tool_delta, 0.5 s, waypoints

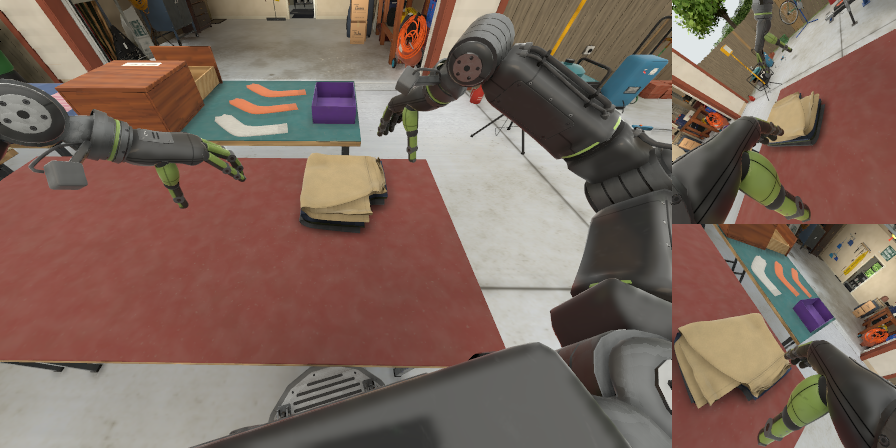R 140 278 477, 0 100 3, -43 -3 90, 96, tips 15 -12 123, 21 106 124, 4 106 125, -13 107 122, -28 105 102. L -242 291 334, 9 98 17, -84 17 -52, 96, tips 15 12 123, 21 -105 124, 4 -106 125, -13 -107 122, -28 -104 103. Base. Head -14 50. Camera 1309, 0 77 64, 100 0 0

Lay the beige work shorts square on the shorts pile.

R482459496503502502500t500500500i500500500m500501500r500500500l500500500 L502515489497502495500t500500501i500500500m500500500r500500500l500499500 B500500500
